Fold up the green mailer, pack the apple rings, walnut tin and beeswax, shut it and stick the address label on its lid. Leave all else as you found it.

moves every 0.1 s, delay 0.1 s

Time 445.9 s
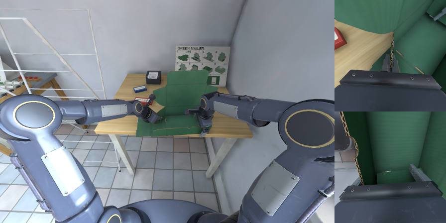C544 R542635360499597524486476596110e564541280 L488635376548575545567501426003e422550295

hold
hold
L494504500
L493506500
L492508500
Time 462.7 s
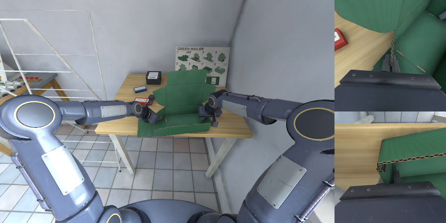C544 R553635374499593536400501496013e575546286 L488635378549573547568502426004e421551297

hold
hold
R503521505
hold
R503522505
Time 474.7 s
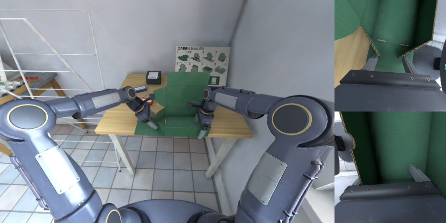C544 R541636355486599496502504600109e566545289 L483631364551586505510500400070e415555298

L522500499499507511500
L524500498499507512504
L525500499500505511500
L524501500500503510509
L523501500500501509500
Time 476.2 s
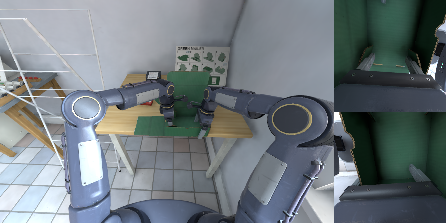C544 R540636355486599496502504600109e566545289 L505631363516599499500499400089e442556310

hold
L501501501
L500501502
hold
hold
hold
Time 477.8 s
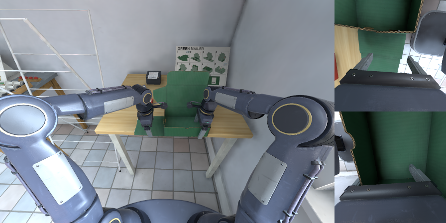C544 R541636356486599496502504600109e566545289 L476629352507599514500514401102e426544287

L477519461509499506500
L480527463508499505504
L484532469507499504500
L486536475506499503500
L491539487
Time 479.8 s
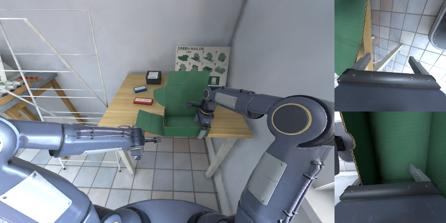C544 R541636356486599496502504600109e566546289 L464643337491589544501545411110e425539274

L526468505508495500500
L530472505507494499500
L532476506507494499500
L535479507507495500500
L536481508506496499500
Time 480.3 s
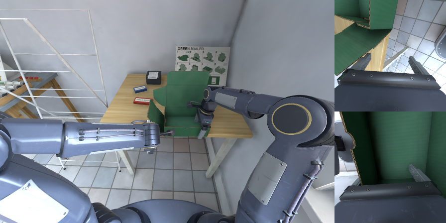C544 R541636356486599496502504600109e566546289 L478628338487582555510557418110e428538272

L535482509505496499500
L533484514504497499500
L532486519502499499500e517505522
L523490523499502498500
L514493525496504498500
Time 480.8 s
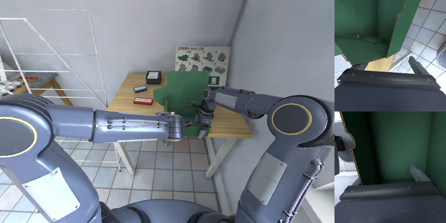C544 R540636356486599497502504600109e566545289 L495620345486579560515562423110e438539282

L508495525494506499500
L507496523492507499500
L507497518488509499500
L508498513485510498500
L510501508483509499500
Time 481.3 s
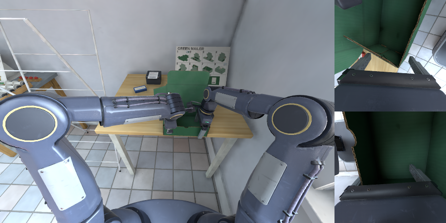C544 R541636356486599497502504600110e566545289 L499617356493587548508549413110e439542289

L512505505482508499500
L515508503481505499500
L516510503480503499500
L515513502480501500500
L513515500481500500500
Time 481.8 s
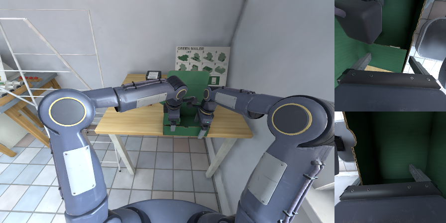C544 R540636356486599497502504600110e566545289 L506619358499598519500519402110e442549301

L509517500485500500500
L505517500491500500500
L502513500495500500500
hold
hold
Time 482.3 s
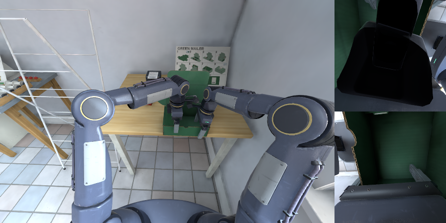C544 R540636356486599497502504600110e566545289 L509625358499600500500500400110e448556311

L499502499
L499503499499500502500
L497505501498502506500
L495508503496503510500
L492513503497503508500
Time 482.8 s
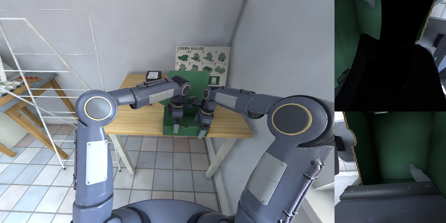C544 R540636356486599497502504600110e566545289 L508626358494600499498499400110e450557312

L490516502498501504500
L487516501499500502500
L486514501
L485510501
L485507501
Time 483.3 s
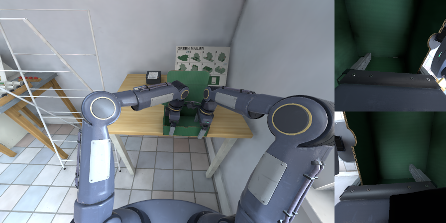C544 R540636356486599497502504600110e566545289 L503633359488599496496496400110e450560314

R502517493 L482505501
R504517493 L478505501500498502500
R505517493 L477507501503496502500
R506518493 L481509500506496501500
R506518493 L484509499509497500500
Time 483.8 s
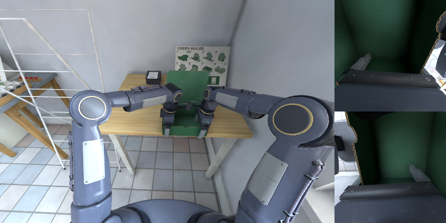C544 R540636356485599497501503600110e566545289 L497636359490600501493500400110e445558312

R507517493 L488509499510497500500
L487510499507496501500
L487511500504495502500
L486514500
L486517501503496503500
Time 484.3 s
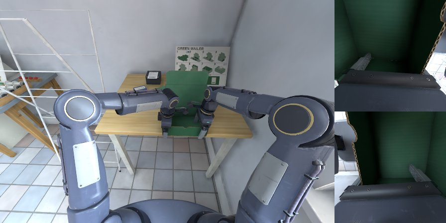C544 R540636356484599496499503600110e566546289 L496637359494599512493511401110e440554308

L486519501
L485521502e497503503
L485522502
hold
hold
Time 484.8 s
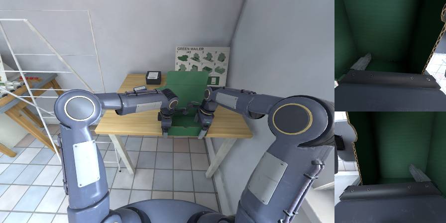C544 R540636356484599497499503600110e566546289 L496638359494599512493511401110e440555309

R507517494490503498500
hold
R505517494 L486519501
R503517494 L489513500503496502500
R501517494 L493505499502496502500
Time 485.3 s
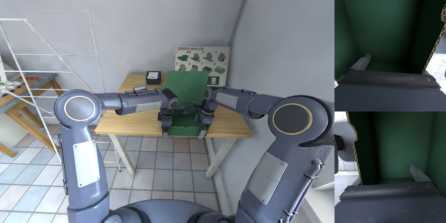C544 R540636356484599496499504600110e566546289 L496638359495599512493511401110e440555309

L496497498499496502500
R501517493 L500487498496496502500
L504477499492497503500
L506467500491497503500
L506460500494498502500
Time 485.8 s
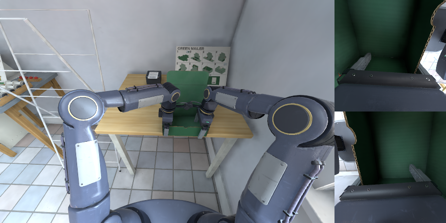C544 R540636356485599496501504600110e566546289 L497631358493600501495501400110e442555309

L501456500497499501500
L493464498496500501500
L488479498495500500500
L489498497495500500500
L492509497495500501500
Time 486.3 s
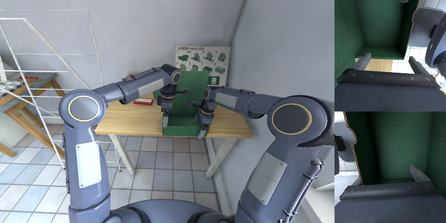C544 R540636356485599496501504600110e566546289 L495615357492599493497493400110e444554308

L497514497493500501500
L498515496492499501500
L498515496
hold
L498515496
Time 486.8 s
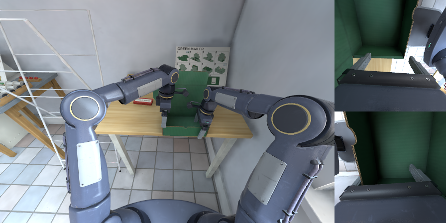C544 R540636356485599496501504600110e566546289 L494616357492599490497490401110e443555309

hold
R502514495493501499500 L498511497494500501500
R503506499499502499500 L500504499499499500500
R504495501503503498500 L504501501503499498500
R507480501505503495500 L513506501506499495500
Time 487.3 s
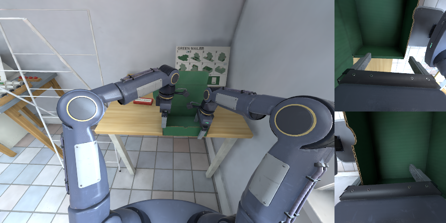C544 R541636355486599500502500600110e566545287 L494616357492599493497493400110e443554308

R506469499506502492500 L517514500508499493500
R506469497506501492500 L512522499510500494500
R506477500505501493500 L506525502509501496500
R504489507 L504523506503502498500
R501497515 L503521513
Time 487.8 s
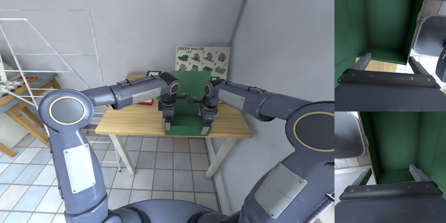C544 R544623356498599511504489599110e566541279 L499619360500599515498515401110e440550303

R499502521 L500519519
R498501526 L497519525
R497501531 L494518531
R495500535 L492519535e509527530
R494501536 L492519536e510529530
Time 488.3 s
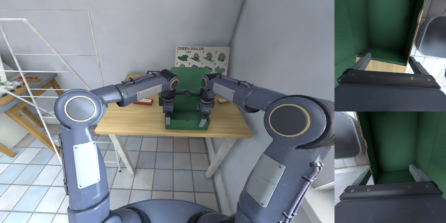C544 R543623369498599510505490599110e563544288 L499620371501599516497516401109e442554307

R495501536 L492519536e513530530
R496501536 L492519536
R496500536 L492519536
R495500535 L493519535
R496501533 L494518533
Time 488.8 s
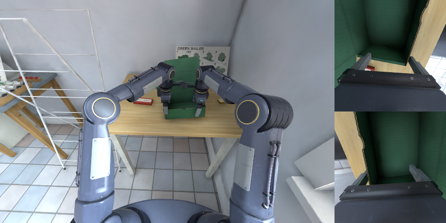C544 R541623387498599510504490599110e557554303 L496620390501599516497516401109e448563317

R496501529 L496517528
R498501520 L496517519
R498501510501500500500 L496517509
hold
R500501501
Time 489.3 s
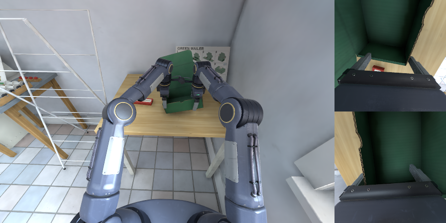C544 R539623397498599510505490599110e552565314 L495620400501599515497515401109e457574324

hold
hold
R500495492 L497512490
R500487483 L496504482
R502474474503500501500 L495490473496500500500
R505465469504500502484 L492477470498500499496
